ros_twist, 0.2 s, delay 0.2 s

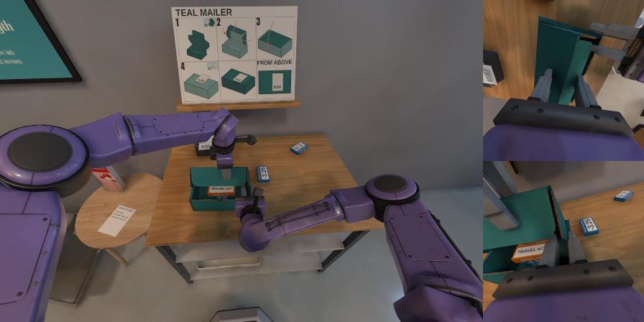R 531 -63 115, 96 -3 -28, -4 -100 -3, 22. L 570 10 175, 10 -1 -99, -99 1 -10, 44. Base. Head -5 45. Camera 130 -7 663, 70 -6 -71, -8 -100 0

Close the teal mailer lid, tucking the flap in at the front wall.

right_twist: {linear: {x: 0.005, y: -0.025, z: -0.017}, angular: {x: -0.09, y: 0.16, z: 1.03}}
right_gripper: {position: 0.004}
left_twist: {linear: {x: 0.000, y: -0.004, z: 0.003}, angular: {x: 0.00, y: 0.00, z: 0.00}}
left_gripper: {position: 0.042}
cmd_vel: {linear: {x: 0.000, y: 0.000}, angular: {z: 0.00}}
head: {pan: 0.00, tilt: 0.00}
